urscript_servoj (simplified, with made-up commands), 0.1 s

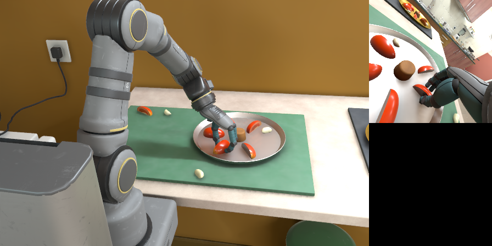R joints 10 18 -3 115 -39 64 128, 373 -181 914, -1 0 -100, -48 -88 0, 22, tips 13 21 106, 18 56 106, 4 56 106. Torso joints 532. Base. Camera -423 -284 1461, 83 22 -51, 22 -97 -5
servoj([0.1745, 0.3217, -0.0587, 2.0072, -0.6790, 1.1237, 2.2416])
rq_move(186)
set_thumb([0.013, 0.021, 0.106])
set_index([0.018, 0.056, 0.106])
set_middle([0.004, 0.056, 0.106])
set_torso([0.532])
set_base([0.000, 0.000, 0.0000])

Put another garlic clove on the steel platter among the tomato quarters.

servoj([0.1628, 0.2807, -0.0493, 1.9767, -0.6601, 1.1870, 2.2036])
rq_move(131)
set_thumb([0.013, 0.013, 0.105])
set_index([0.018, 0.065, 0.105])
set_middle([0.004, 0.066, 0.105])
set_base([0.000, 0.000, -0.0001])
